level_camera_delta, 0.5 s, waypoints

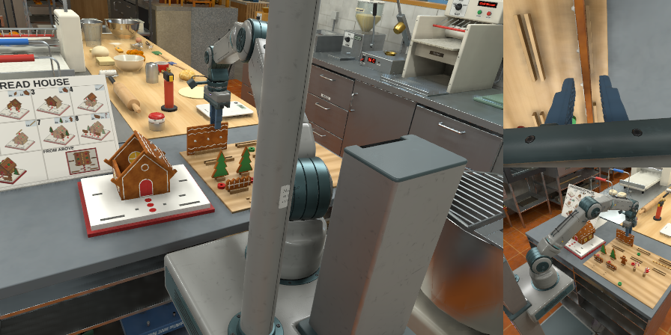R -85 492 1258, 0 100 0, -50 0 87, 26. Base. Camera 603, 4 46 89, 100 -8 0

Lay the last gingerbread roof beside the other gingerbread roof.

R500501500500500500476 B500500500
